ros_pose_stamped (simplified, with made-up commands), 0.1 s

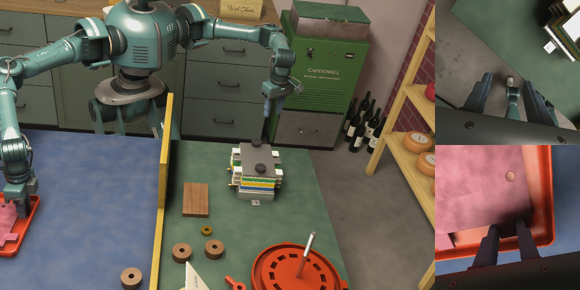R 443 -605 21, 4 -3 -100, -82 57 -5, 25. L 538 246 168, 1 0 -100, -7 -100 0, 45. Base. Camera 1430 -768 989, -60 53 -60, 59 80 11
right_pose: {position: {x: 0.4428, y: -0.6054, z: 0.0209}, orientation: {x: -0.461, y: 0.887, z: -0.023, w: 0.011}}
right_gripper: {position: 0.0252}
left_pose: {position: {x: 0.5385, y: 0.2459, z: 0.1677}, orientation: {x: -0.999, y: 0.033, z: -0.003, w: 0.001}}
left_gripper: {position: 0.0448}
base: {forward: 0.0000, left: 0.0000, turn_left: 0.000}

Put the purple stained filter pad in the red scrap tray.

right_pose: {position: {x: 0.4428, y: -0.6054, z: 0.0169}, orientation: {x: -0.461, y: 0.887, z: -0.024, w: 0.011}}
right_gripper: {position: 0.0168}
left_pose: {position: {x: 0.5383, y: 0.2461, z: 0.1677}, orientation: {x: -0.999, y: 0.033, z: -0.004, w: 0.000}}
base: {forward: 0.0000, left: 0.0001, turn_left: 0.000}
